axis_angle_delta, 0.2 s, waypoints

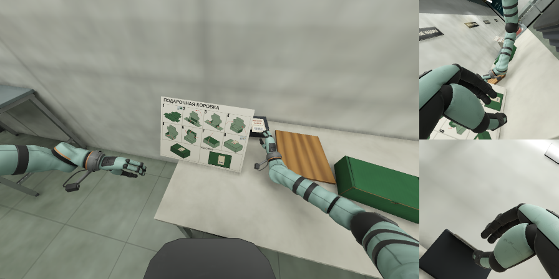R 611 -269 882, 89 11 -44, 45 -6 89, 21, tips 13 24 104, 18 56 105, 4 59 105. L 360 251 962, 4 -50 -87, -7 86 -50, 24, tips 13 -21 104, 18 -58 105, 4 -58 106. Base. Head 0 43. Camera 120 0 1408, 67 0 -74, 0 -100 0

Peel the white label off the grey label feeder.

right position: 0.2 0.0 0.0; rotation: 0.19 -0.56 -0.80 1.6; gripper: 2.4; thumb: 0.0 -0.4 0.0; index: 0.0 0.2 0.0; middle: 0.0 -0.1 0.0
left position: 0.0 0.0 0.0; rotation: 0.85 -0.46 -0.28 0.1; thumb: 0.0 0.1 0.1; index: 0.0 0.0 0.0
base: 0.0 0.0 0.0
